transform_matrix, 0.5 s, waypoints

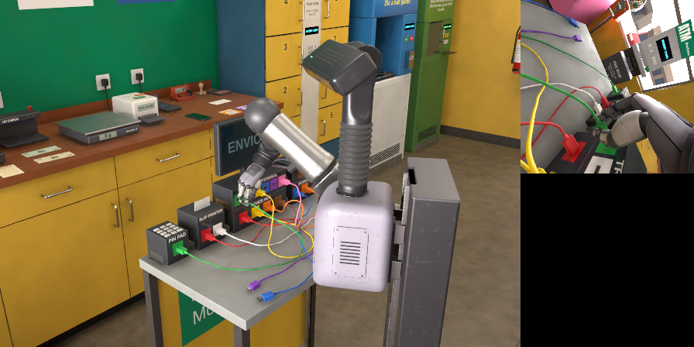R 377 -374 969, 23 -9 -97, 42 91 2, 11, tips 13 26 104, 20 47 106, 5 51 105, -8 36 47. Base. Camera 21 1026 1617, 20 -91 -36, -98 -22 -1
matrix: -0.876 0.422 0.233 0.377 0.413 0.906 -0.090 -0.374 -0.249 0.018 -0.968 0.969; gripper: 0.011; thumb: 0.013 0.026 0.104; index: 0.020 0.047 0.106; middle: 0.005 0.051 0.105; ring: -0.008 0.036 0.047
base: 0.000 0.000 0.000

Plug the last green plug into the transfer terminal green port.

matrix: -0.897 0.371 0.242 0.386 0.364 0.928 -0.076 -0.382 -0.253 0.020 -0.967 0.969; gripper: 0.000; thumb: 0.014 0.042 0.099; index: 0.018 0.037 0.102; middle: 0.004 0.043 0.102; ring: -0.008 0.037 0.047
